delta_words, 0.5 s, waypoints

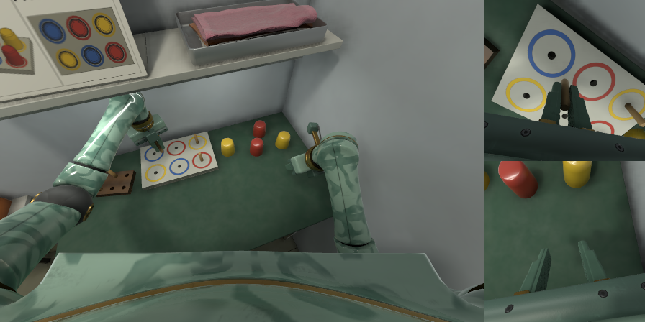R 180 505 300, -14 91 39, 94 0 35, 40. L -310 526 390, 0 100 0, 77 0 64, 11. Base. Head 0 58. Camera 606, 0 85 53, 100 0 0

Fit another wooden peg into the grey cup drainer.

R right 0 tipaway 0 L right 38 down 6 away 35 tipaway 0 close 11 B500500500
